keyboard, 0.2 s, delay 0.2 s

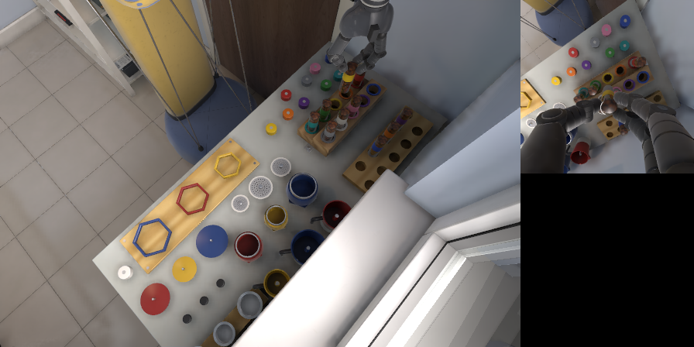R 203 635 529, 0 100 -2, 98 1 20, 18, tips 0 -20 176, 15 20 178, -15 20 178. Base. Camera 1655, -4 94 35, 100 4 0

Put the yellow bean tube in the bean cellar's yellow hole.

> f32 x15
